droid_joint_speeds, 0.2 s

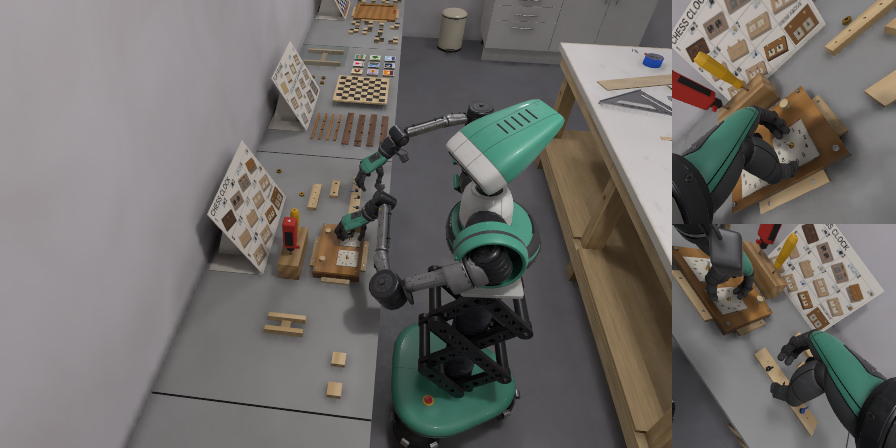R joints 84 101 -79 134 84 -52 10, 392 -305 994, 0 -1 -100, 91 42 0, 36, tips 15 21 124, 24 72 125, 7 72 125, -10 40 66, -22 39 59. L joints 66 9 -77 104 25 -100 79, 438 -94 921, 0 2 -100, -100 1 0, 45, tips 15 -17 124, 24 -78 125, 7 -77 125, -10 -40 66, -21 -39 59. Torso joints 269. Base. Camera 334 1166 2155, 9 -73 -68, -99 -13 1

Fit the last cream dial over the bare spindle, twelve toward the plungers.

[0.00, 0.00, 0.00, 0.00, 0.00, 0.00, 0.00, 0.62, 0.000, 0.000, 0.000, 0.000, 0.005, 0.003, 0.000, 0.000, 0.000, 0.000, 0.000, 0.000, 0.000, 0.000, 0.000, 0.00, -0.01, 0.00, 0.00, 0.00, -0.01, 0.00, 0.55, 0.000, 0.000, 0.000, -0.001, 0.010, 0.000, 0.000, 0.000, 0.000, 0.000, 0.000, 0.000, 0.000, 0.000, 0.000, 0.000, 0.000, 0.000, 0.00]
